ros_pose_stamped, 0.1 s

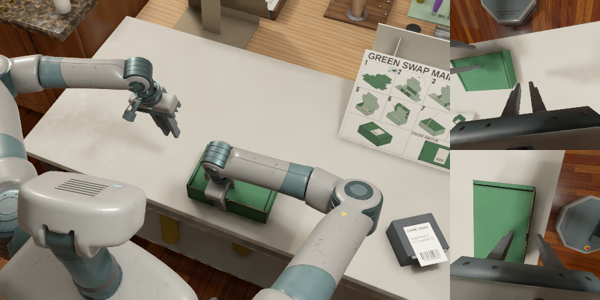R 523 70 79, 17 3 -98, -97 -16 -17, 63. L 579 289 177, 17 -15 -97, -15 97 -18, 22. Base. Camera -70 -306 1299, 49 31 -82, 52 -85 -1
right_pose: {position: {x: 0.5226, y: 0.0697, z: 0.0792}, orientation: {x: -0.760, y: 0.644, z: -0.055, w: 0.067}}
right_gripper: {position: 0.0631}
left_pose: {position: {x: 0.5791, y: 0.2885, z: 0.1766}, orientation: {x: -0.080, y: 0.990, z: -0.084, w: 0.079}}
left_gripper: {position: 0.0219}
base: {forward: 0.0000, left: 0.0000, turn_left: 0.000}

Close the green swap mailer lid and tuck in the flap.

right_pose: {position: {x: 0.5238, y: 0.0696, z: 0.0982}, orientation: {x: -0.759, y: 0.645, z: -0.056, w: 0.066}}
left_pose: {position: {x: 0.5793, y: 0.2885, z: 0.1765}, orientation: {x: -0.080, y: 0.990, z: -0.084, w: 0.079}}
base: {forward: 0.0001, left: 0.0000, turn_left: 0.000}
